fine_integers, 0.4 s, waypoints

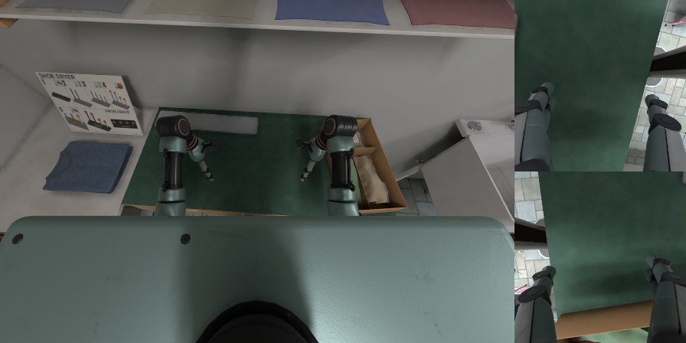R 438 -183 182, 0 24 -97, 100 -8 -2, 126, tips 0 -75 146, 12 74 146, -12 74 147. L 437 192 180, 0 -25 -97, -100 -8 2, 126, tips 0 75 146, 12 -74 147, -12 -74 146. Base. Head 0 66. Camera 112 4 819, 41 0 -91, 0 -100 0
43785,-18337,18216,-21654,-20025,-2474,12610,0,-7493,14563,1152,7369,14644,-1152,7374,14652,43750,19207,17997,21712,-19941,2534,12610,0,7540,14567,1152,-7405,14672,-1152,-7434,14639,0,0,0,4,11491

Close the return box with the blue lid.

43825,-18516,18165,-21634,-20006,-2502,12610,0,-7599,14518,1152,7292,14706,-1152,7388,14643,43788,19028,18014,21729,-19958,2500,12610,0,7597,14534,1152,-7330,14687,-1151,-7378,14645,-1279,7195,44,2,11489
